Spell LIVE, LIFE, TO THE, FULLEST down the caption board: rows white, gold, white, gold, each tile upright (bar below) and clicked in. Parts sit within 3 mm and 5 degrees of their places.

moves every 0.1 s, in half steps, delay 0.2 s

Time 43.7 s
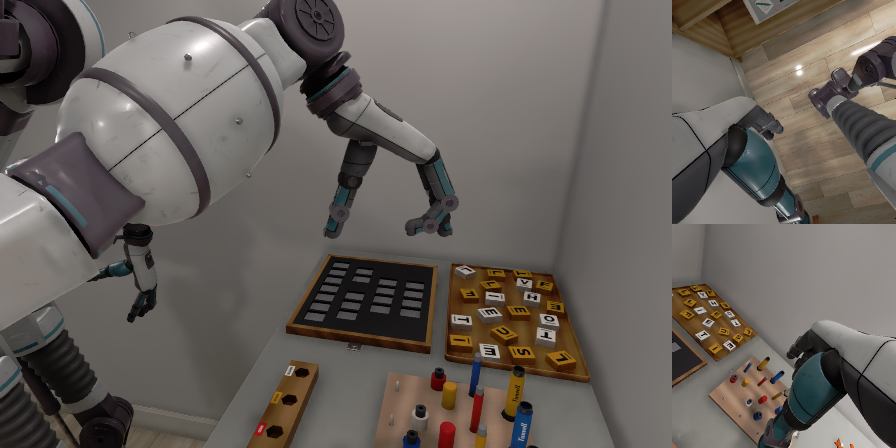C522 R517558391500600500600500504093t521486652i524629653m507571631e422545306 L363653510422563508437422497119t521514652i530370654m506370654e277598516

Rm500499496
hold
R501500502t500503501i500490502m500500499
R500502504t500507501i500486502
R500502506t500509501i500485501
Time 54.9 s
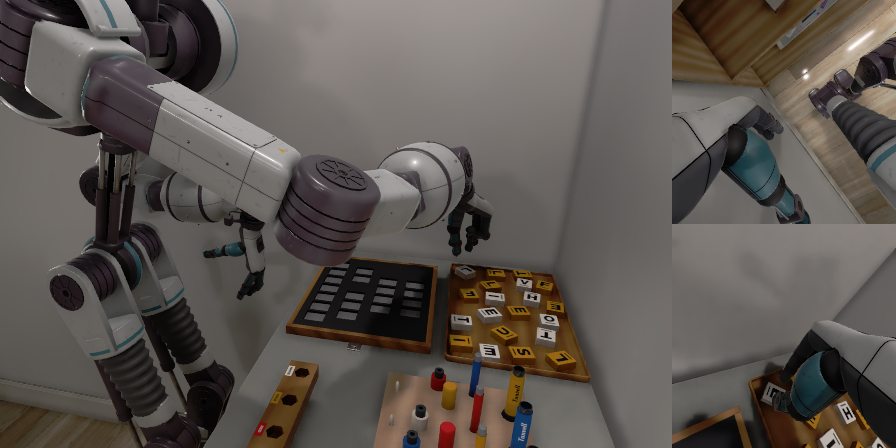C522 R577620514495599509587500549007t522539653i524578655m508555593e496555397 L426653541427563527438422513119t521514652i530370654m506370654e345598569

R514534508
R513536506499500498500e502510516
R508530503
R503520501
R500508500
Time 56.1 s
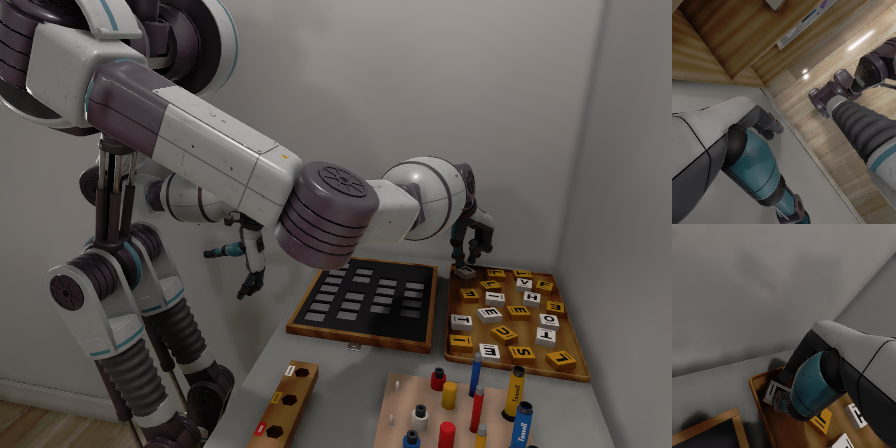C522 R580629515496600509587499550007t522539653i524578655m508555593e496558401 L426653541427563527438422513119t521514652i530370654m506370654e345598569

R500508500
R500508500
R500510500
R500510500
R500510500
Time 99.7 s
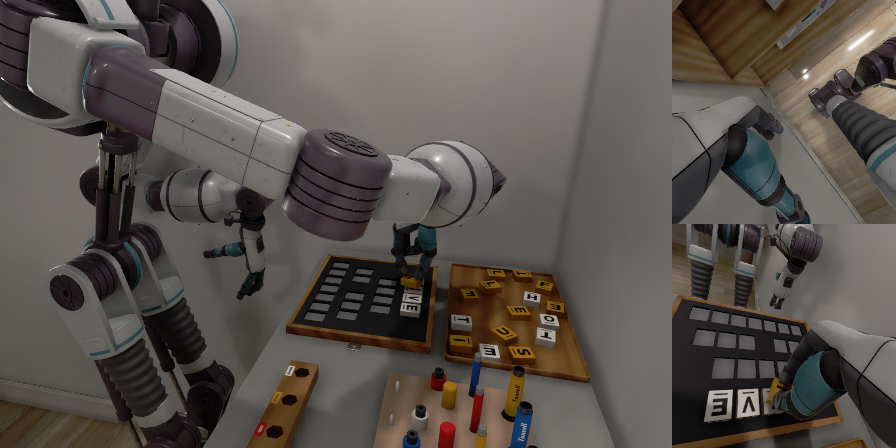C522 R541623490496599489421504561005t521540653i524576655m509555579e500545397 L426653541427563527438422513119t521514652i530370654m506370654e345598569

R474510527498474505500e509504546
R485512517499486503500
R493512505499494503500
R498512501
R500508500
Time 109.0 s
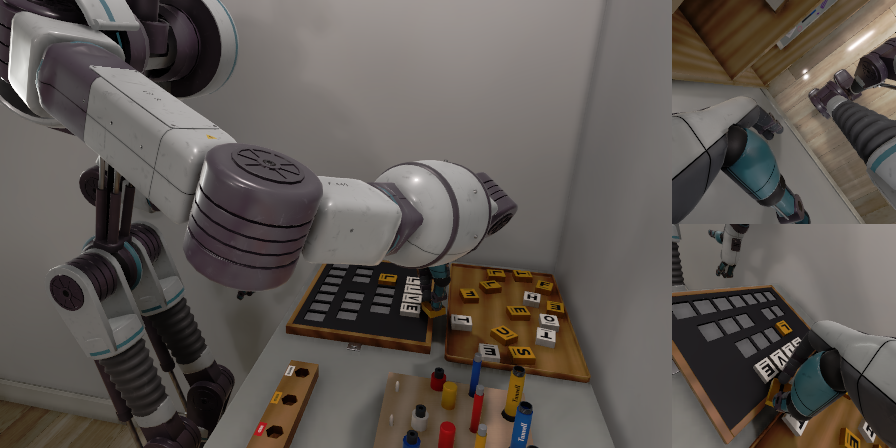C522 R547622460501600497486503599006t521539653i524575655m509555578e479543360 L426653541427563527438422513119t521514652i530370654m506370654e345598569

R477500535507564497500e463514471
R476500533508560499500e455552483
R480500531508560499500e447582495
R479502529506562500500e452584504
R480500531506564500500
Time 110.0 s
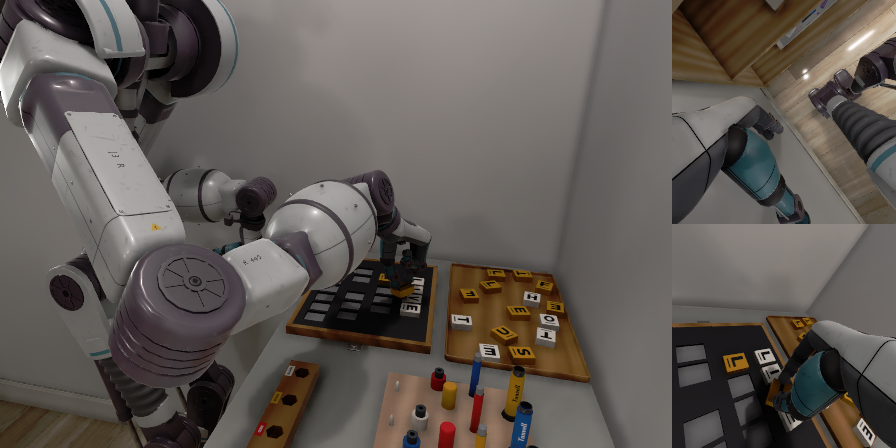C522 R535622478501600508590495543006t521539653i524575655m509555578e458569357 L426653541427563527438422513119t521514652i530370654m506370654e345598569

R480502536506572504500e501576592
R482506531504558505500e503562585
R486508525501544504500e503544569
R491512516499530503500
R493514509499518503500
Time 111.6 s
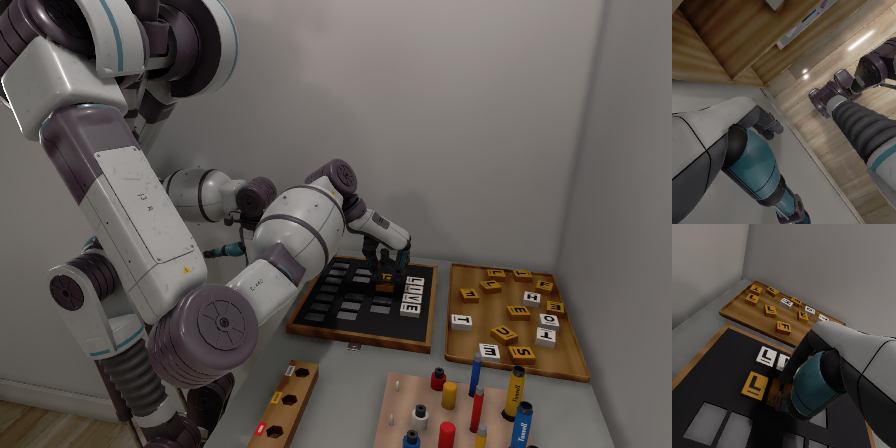C522 R529627490504599513596500470006t521539653i524575655m509555578e456596385 L426653541427563527438422513119t521514652i530370654m506370654e345598569

R500510500
R500516500
R500518500
R500526500
R500530500e495504498
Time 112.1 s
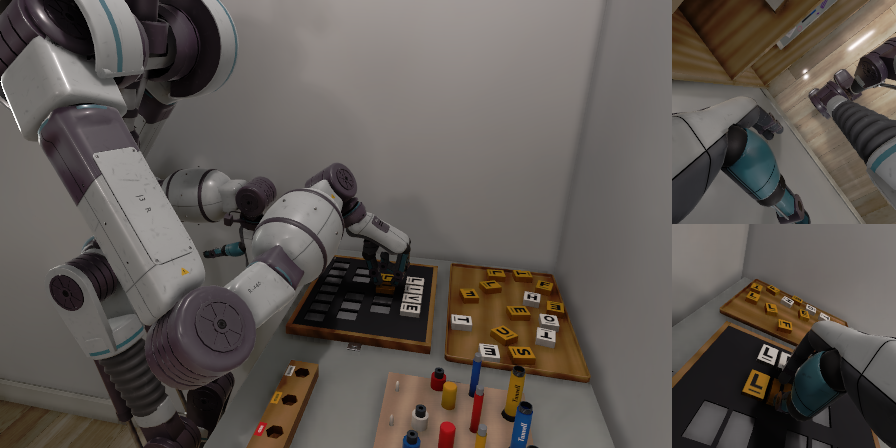C522 R529629490504599514596500470006t520539653i524575655m509555578e455597386 L426653541427563527438422513119t521514652i530370654m506370654e345598569

R500532500e495504498
Re493506498
R500522500
R500512500
R501506502
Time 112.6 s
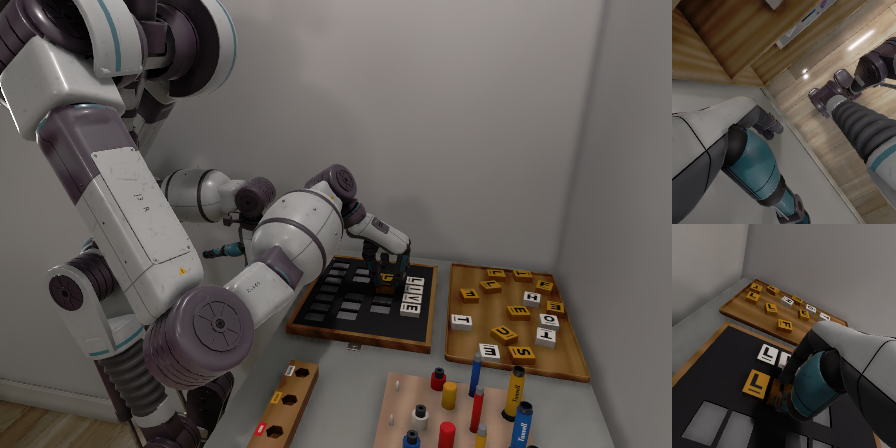C522 R529629490505599514595500470006t520539653i524575655m509555578e455596385 L426653541427563527438422513119t521514652i530370654m506370654e345598569

R501500502
R498498501
hold
hold
hold
R501500502t503515496i502485495m500500501
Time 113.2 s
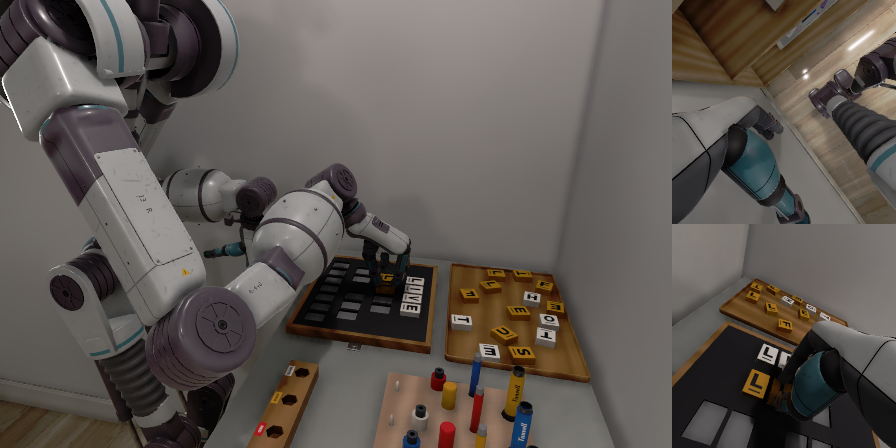C522 R529629490504599513596500470006t520539653i524575655m509555578e455597385 L427653541427563527438422513119t521514652i530370654m506370654e345598569

Rt502508498i500493498m500501504
R500502500t501500499i499502499m500499511
R500500500t501497500i499505500m500499508
R500492500t502497500i499505500
R502484499t501499501i499502501m500500503
R514482499500498500500t501501500i500499500e516488496
R533482496500494500500t500502500m500500503e523480493
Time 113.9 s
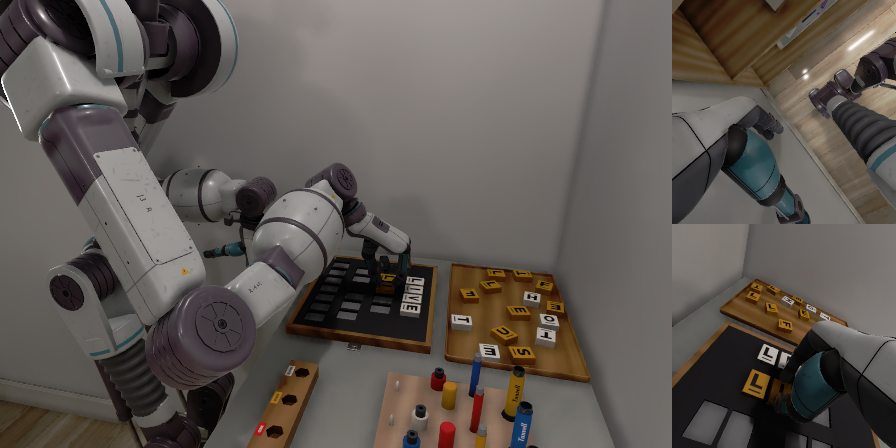C522 R529628490504599513596500470010t521537653i523579655m509555588e455597386 L426653541427563527438422513119t521514652i530370654m506370654e345598569

R559486492498488501500m500500503e531472492
R583490487496482500500e538466492
R602496486496478500500e544460492
R614498484498476501500e547456493
R612498484500476500500e544456498
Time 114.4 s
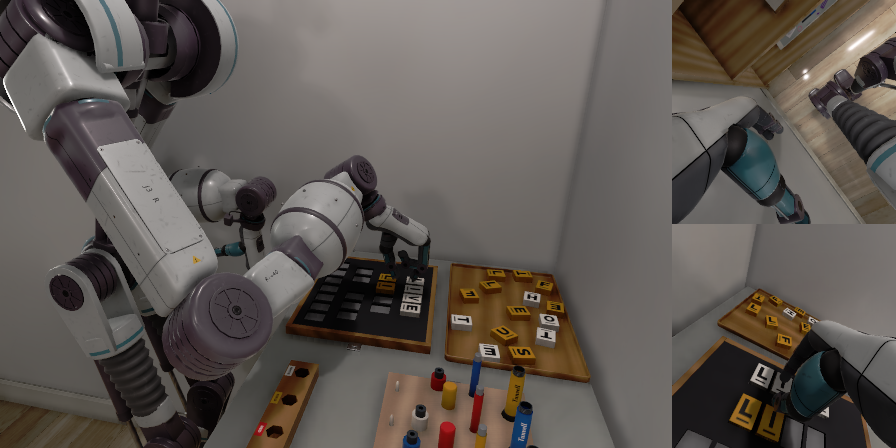C522 R541624489503599512598500479008t521538653i523578655m509554592e462591384 L426653541427563527438422513119t521514652i530370654m506370654e345598569

R599500485499478498500e537462503
R579506489499484498500e528474506
R559512492499488498500e520484507
R537518496499492498500
R522518496500494500500
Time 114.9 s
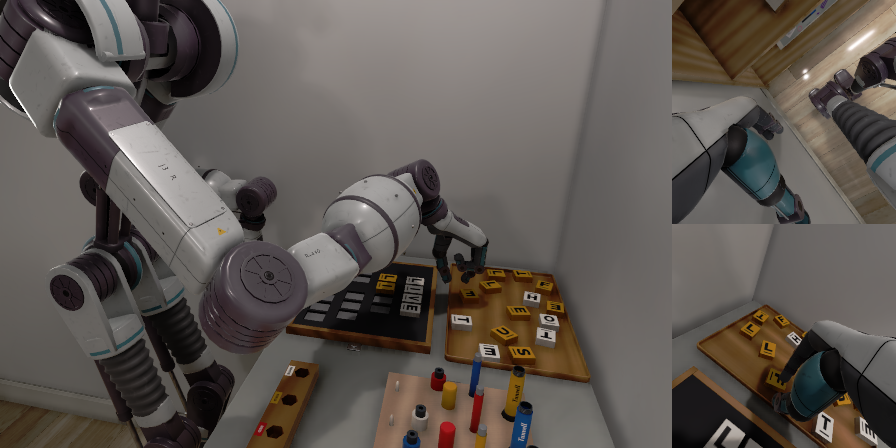C522 R568624485500600510600500498008t521538653i523578655m509554593e473580385 L427653541427563527438422513119t521514652i530370654m506370654e345598569

hold
R502504499
hold
hold
R505506507
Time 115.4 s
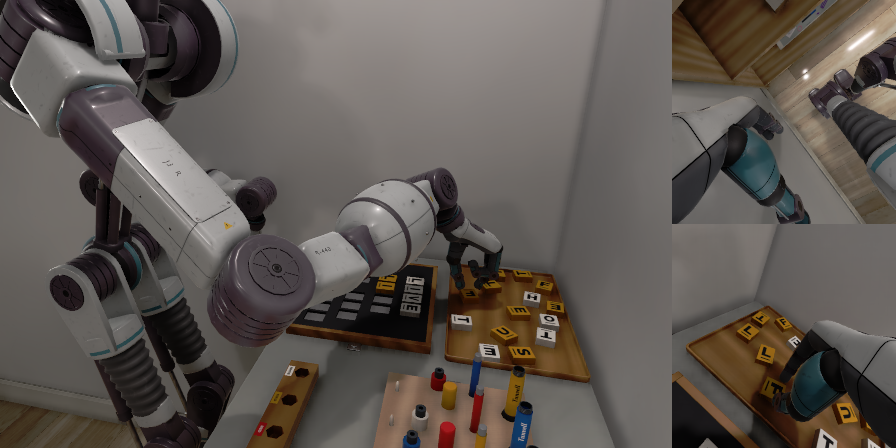C522 R574627484499600509600500503008t521538653i523578655m509554593e475579386 L427653541427563527438422513119t521514652i530370654m506370654e345598569

R508512514502500499500
R507516512
R505514507
R503512501
R500512500
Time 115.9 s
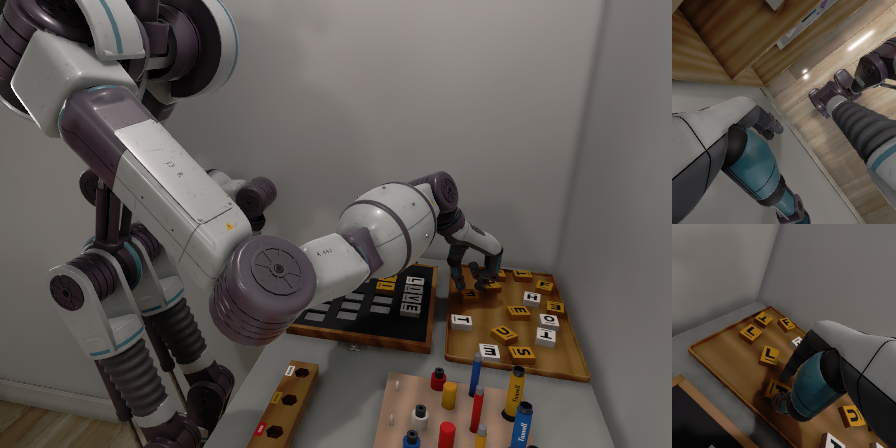C522 R575630486500599510600500503008t521538653i523578655m509554593e475580388 L426653541427563527438422513119t521514652i530370654m506370654e345598569

hold
hold
Rt500501500i500499500
Rt500504500i501496500
hold
Rt500504500i501495500
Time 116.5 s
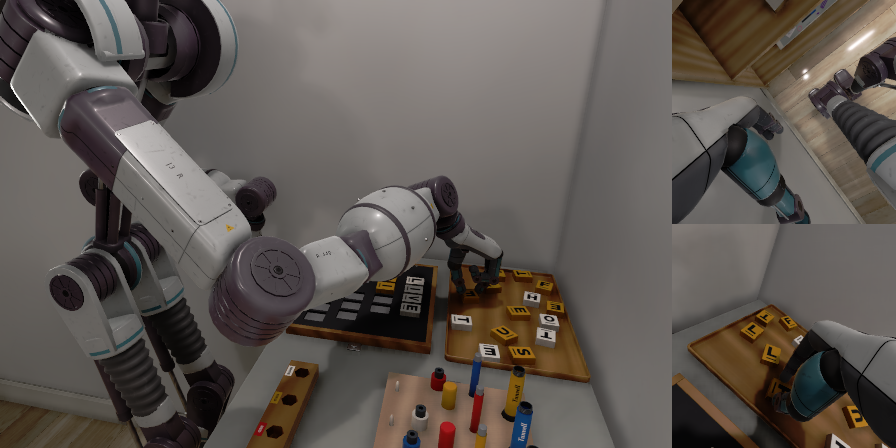C522 R575631486500599510600500503007t521538653i523578655m509554593e475581389 L426653541427563527438422513119t521514652i530370654m506370654e345598569

Rt500505500i500495500
Rt500505500i500495500
Rt500506500i501494500
Rt500503500i500499500
Rt500506498i501492498m500500499
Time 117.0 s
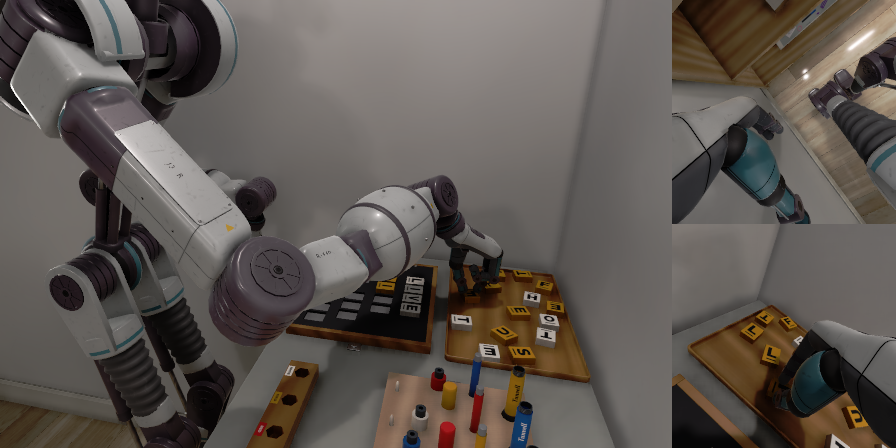C522 R575631486500599510600500503000t522543654i524573656m509554593e475581389 L426653541427563527438422513119t521514652i530370654m506370654e345598569

Rt501512496i502486495m500500496
Rt501517494i503481493
Rm500500496
Rm500500496
Rm500500496
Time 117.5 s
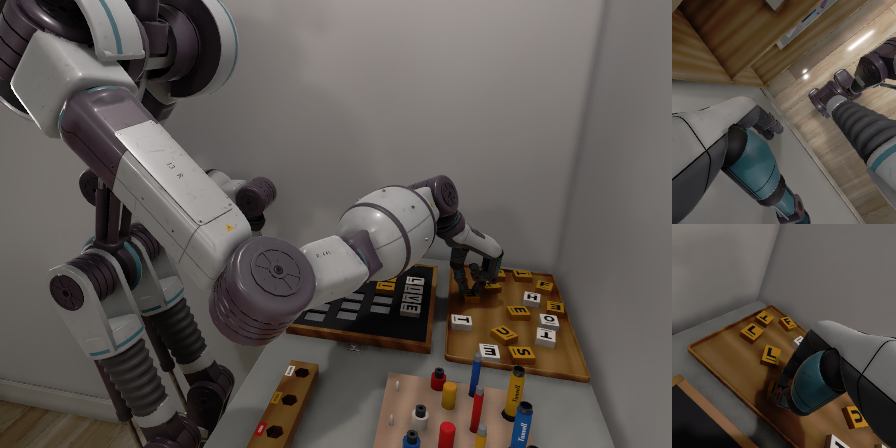C522 R575631486500599510600500503000t522544654i524573656m509554589e475581389 L426653541427563527438422513119t521514652i530370654m506370654e345598569

Rm500500496
hold
R497498499m500500496
R497490499
R500476500m500500497
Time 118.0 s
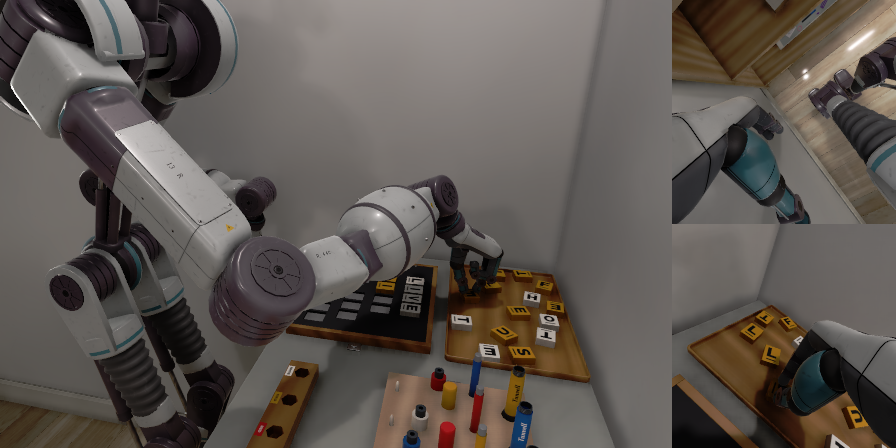C522 R575631486500599510600500503000t521543654i524573656m509555583e475581389 L426653541427563527438422513119t521514652i530370654m506370654e345598569

R500468500500498500500m500501498
R489470498498490501500e505480481
R473478496498480501500e498480467
R450486494498464501500e484478448
R430492491499448503500e477474434
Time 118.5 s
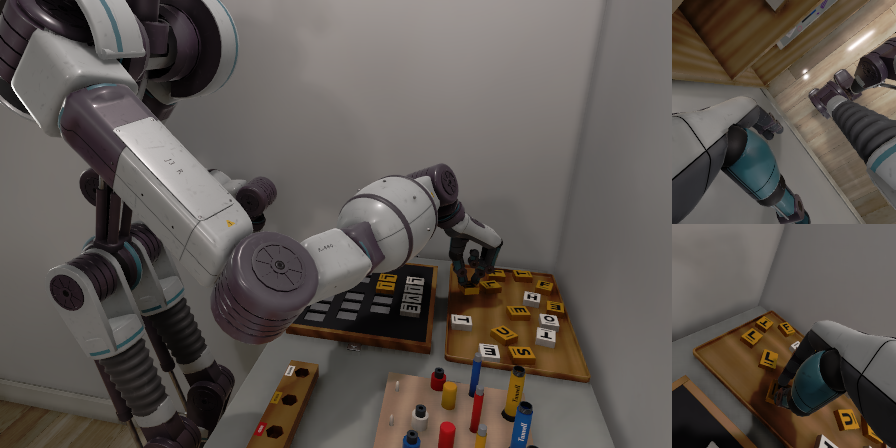C522 R573625486500600509600500508000t520543654i524572656m509556579e476578387 L427653541427563527438422513119t521514652i530370654m506370654e345598569

R417490489501434502500e473466425
R403496488501426504500e472460423
R399500488502422506500
R401500489505422507500
R408502489505428507500
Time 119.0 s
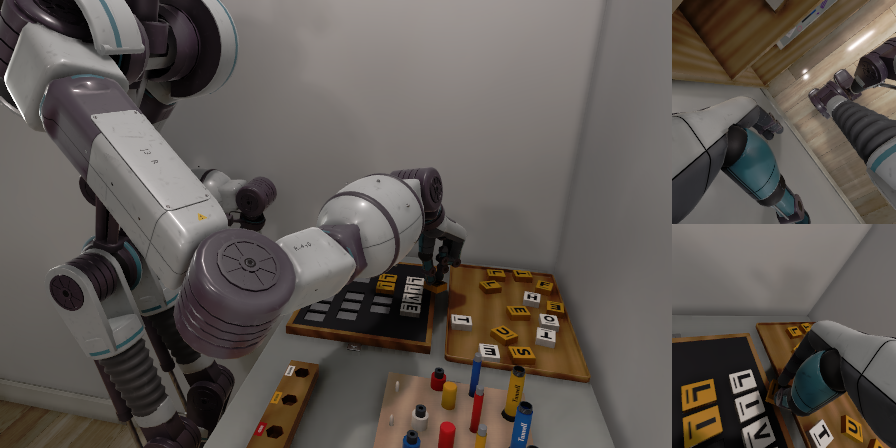C522 R552623483494600506581501559000t520543654i524572656m509556579e471570370 L426653541427563527438422513119t521514652i530370654m506370654e345598569

R418500489505436507500
R433504494505448507500
R451506495505460507500
R468510495504474505500
R481512496501486504500
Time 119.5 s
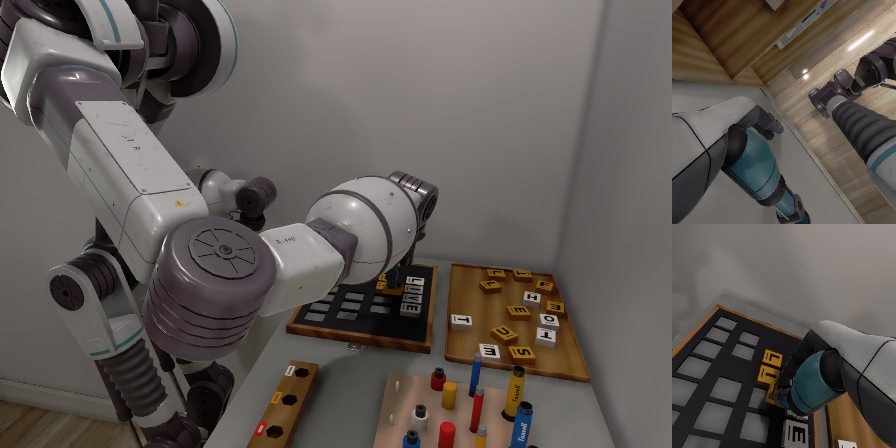C522 R530623481488599504535501594000t520543654i524572656m509556579e467563359 L426653541427563527438422513119t521514652i530370654m506370654e345598569

R491514499501494504500
R498514501
hold
hold
R500500500
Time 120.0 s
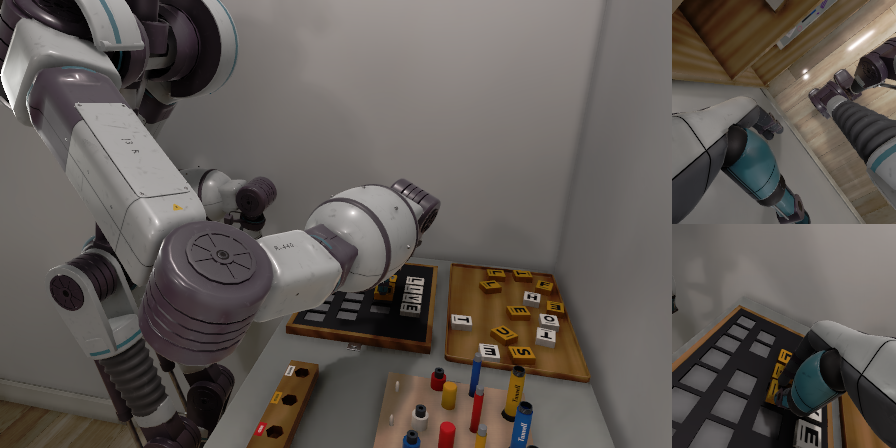C522 R526626480485599504526500597000t520543654i524572656m509556579e466564359 L426653541427563527438422513119t521514652i530370654m506370654e345598569

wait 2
R499502503500504500500
R497504503500510500500
R496508501
R498510501
R500510500
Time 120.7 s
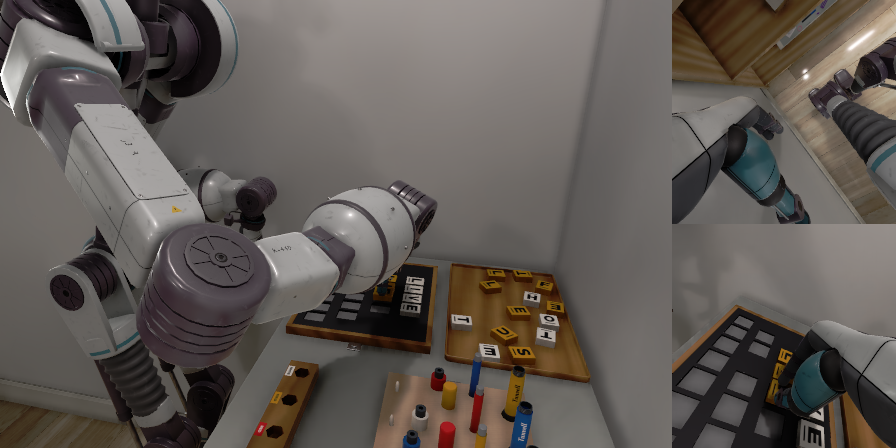C522 R526627480485599505530500595000t520543654i524572656m509556579e465565359 L426653541427563527438422513119t521514652i530370654m506370654e345598569

R500510500
R500514500
R500520500e501502502
R500526500
R499530498
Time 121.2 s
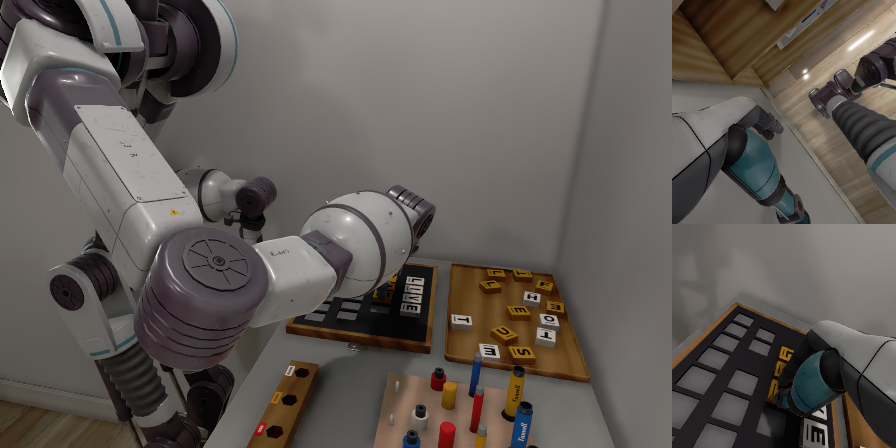C522 R526629481485599505530499595000t520543654i524572655m509556579e464566359 L426653541427563527438422513119t521514652i530370654m506370654e345598569

R499532498
R499530498498500501500
R499522498
R499512496
R499506496
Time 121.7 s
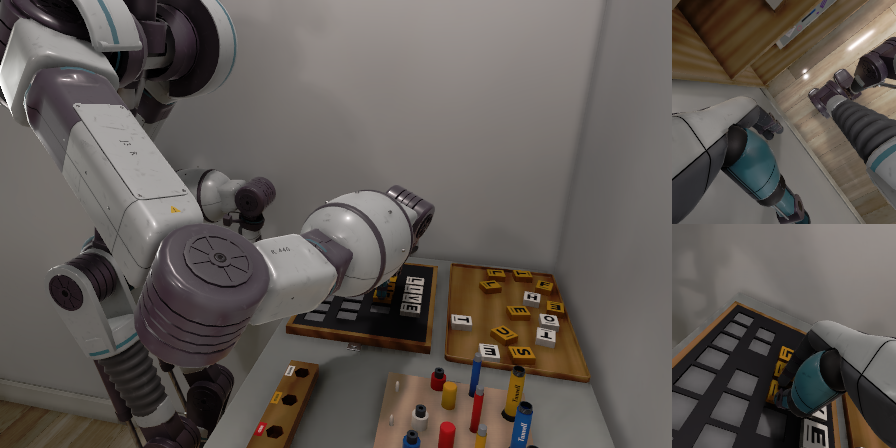C522 R526629481486599504530500595001t520542654i524571655m509556579e465565360 L426653541427563527438422513119t521514652i530370654m506370654e345598569

R499500498
hold
R499498498
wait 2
R499500498i503483494
R499502498t503513496i502488496m500500502
Rt502503498i500498498m500496505
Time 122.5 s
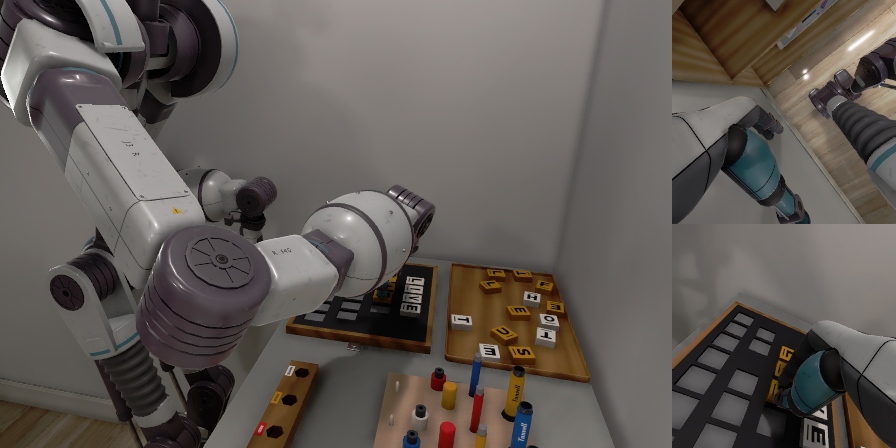C522 R526629481485599505530500595000t519543654i524572655m509556579e465565359 L427653541427563527438422513119t521514652i530370654m506370654e345598569

Rt502502499i500499499m500499511
R500492500t502497500i500503500m500500510
R502484499500502500500t502493501i499507500
R514480497500508500500t501490500i499510499m499501504
R530482495499516498500t500494500i499506500
R556486489497530499500m500500501
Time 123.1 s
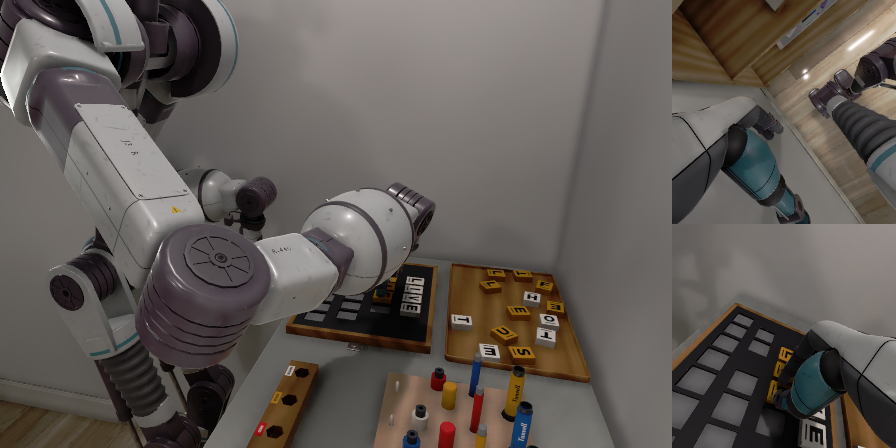C522 R526627480486599505531500595004t521541653i524576655m509554591e465565359 L427653541427563527438422513119t521514652i530370654m506370654e345598569

R578492485497542497500
R599496479497552497500i500499500e515496511
R611498476497558497500
R617498474496562495500
R617500474496562495500
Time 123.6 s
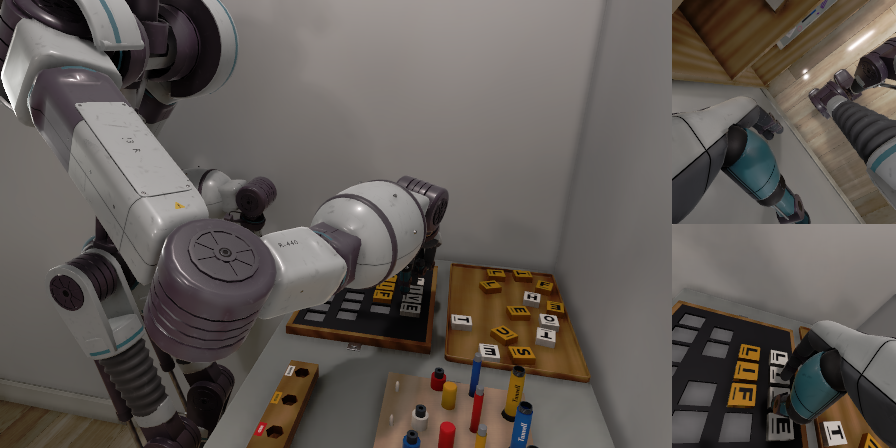C522 R543624477488599506558502581013t521534653i523582655m509554593e467563360 L426653541427563527438422513119t521514652i530370654m506370654e345598569

R617500474496562495500
R615502477499562496500e530516550
R607504478499558496500e532514554
R597502479499552496500e532512554
R576508486499542496500e525512548
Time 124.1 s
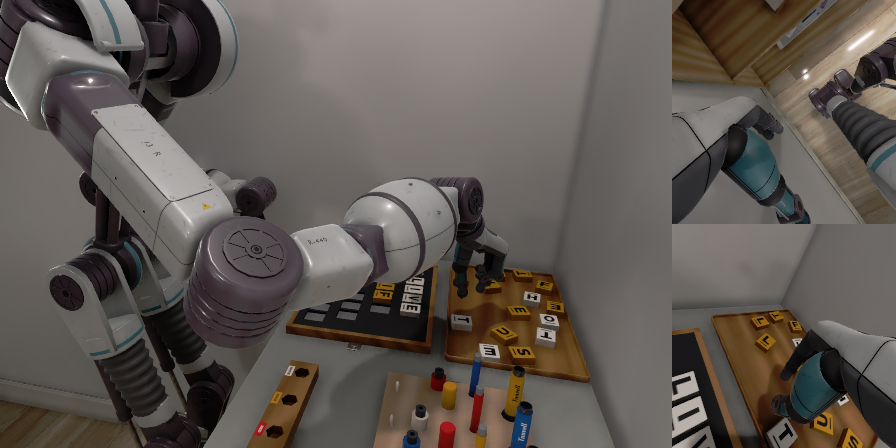C522 R574624470494599509593502537013t521534653i523581655m509554593e474567371 L426653541427563527438422513119t521514652i530370654m506370654e345598569

R558512488499532496500e520512540
R538516492499520496500e511510528
R519520495499512496500
R508514499
hold
